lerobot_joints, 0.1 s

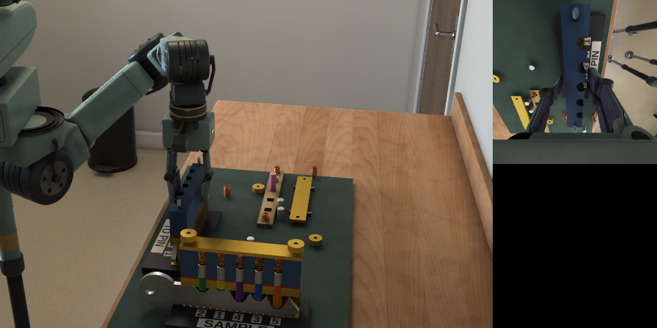R joints -56 109 56 125 54 104 19, 527 -72 128, 0 0 -100, -99 15 0, 43. Torso joints 570. Base. Camera 616 -1220 744, 1 90 -44, 100 0 2
{"j1.pos": -56.3, "j2.pos": 109.1, "j3.pos": 55.9, "j4.pos": 125.1, "j5.pos": 53.8, "j6.pos": 104.1, "j7.pos": 19.1, "grip.pos": 36, "t1.pos": 570.0, "forward.pos": 0.0, "left.pos": 0.0, "turn_left.pos": 0.0}

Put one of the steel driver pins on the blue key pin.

{"j1.pos": -56.3, "j2.pos": 109.2, "j3.pos": 55.8, "j4.pos": 125.0, "j5.pos": 53.8, "j6.pos": 104.2, "j7.pos": 19.1, "grip.pos": 36, "t1.pos": 569.9, "forward.pos": -0.1, "left.pos": 0.1, "turn_left.pos": 0.0}
